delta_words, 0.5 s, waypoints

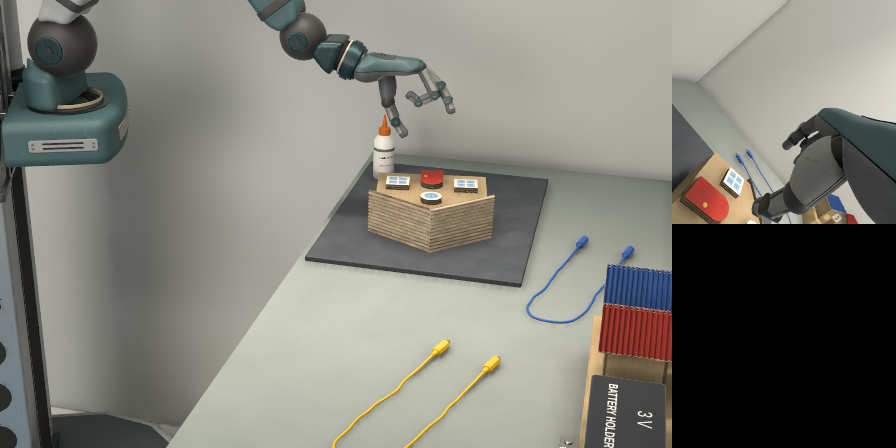R 151 566 1730, 48 86 -19, 86 -50 -8, 47, tips 15 4 125, 15 89 126, 7 44 74. Base. Camera 762, 0 40 92, 100 -1 0

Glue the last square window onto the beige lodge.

done
